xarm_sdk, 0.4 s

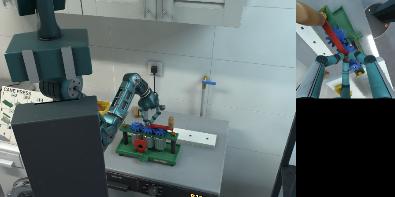R 373 -330 1051, -1 0 -100, -3 100 0, 14, tips 0 -13 151, 15 8 152, -14 8 151. Base. Camera -782 -109 1929, 83 -16 -54, -20 -98 -2
arm.set_servo_cartesian([372.5, -330.3, 1051.0, -179.8, -0.5, -178.3])
arm.set_gripper_position(83)
arm.move_thumb(0.0, -12.9, 151.2)
arm.move_index(14.5, 8.4, 151.6)
arm.move_middle(-14.5, 8.4, 151.2)
base.move(0.0, 0.0, 0.0)

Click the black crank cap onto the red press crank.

arm.set_servo_cartesian([372.3, -329.7, 1054.2, -179.6, -0.3, -178.2])
arm.set_gripper_position(0)
arm.move_thumb(0.0, -3.9, 147.2)
arm.move_index(1.5, 2.4, 145.6)
arm.move_middle(-1.5, 2.4, 145.2)
